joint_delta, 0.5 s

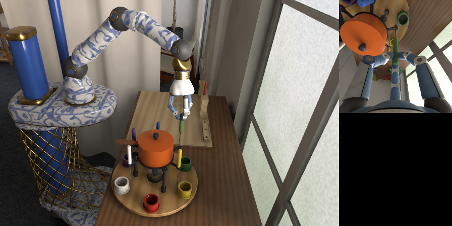R joints -1 40 -41 73 18 64 -27, 578 -275 307, 9 -24 -97, 98 -15 13, 8, tips 0 -14 146, 11 7 147, -8 5 146. Torso joints 577. Base. Camera 556 -1083 840, -3 84 -54, 100 7 5

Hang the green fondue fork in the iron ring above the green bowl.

R491534503559530418486492t501516491i483483486m509494495 B500500500
